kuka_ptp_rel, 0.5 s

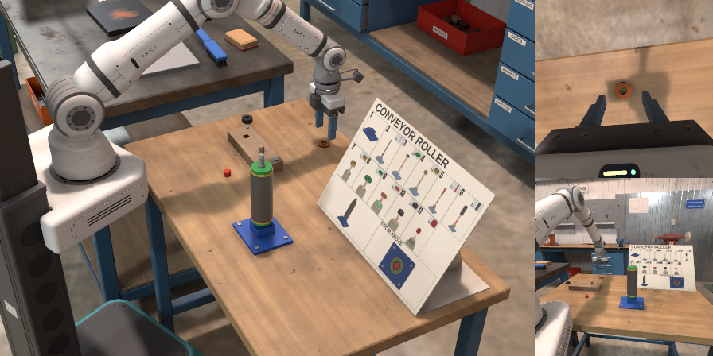R joints 24 54 78 0 48 0, 652 -262 851, 0 0 -100, -40 -91 0, 60. Torso joints 515. Camera -757 -1294 1943, 61 54 -59, 66 -75 0

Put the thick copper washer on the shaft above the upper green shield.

PTP_REL {A1 -0.06, A2 3.05, A3 -0.22, A4 -0.02, A5 -2.85, A6 0.08}
GRIP(53.6)
